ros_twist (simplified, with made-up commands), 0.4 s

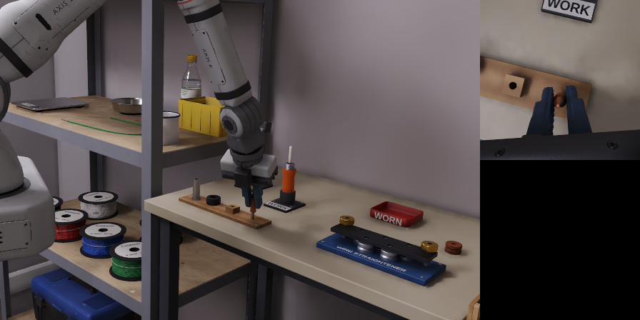R 604 0 50, 31 26 -91, 64 -77 0, 12. Base. Camera 30 -1004 449, 45 85 -26, 89 -46 5

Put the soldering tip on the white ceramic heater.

twist: {linear: {x: 0.097, y: 0.042, z: 0.171}, angular: {x: 0.00, y: 0.00, z: 0.13}}
gripper: {position: 0.000}
cmd_vel: {linear: {x: 0.000, y: 0.000}, angular: {z: 0.000}}
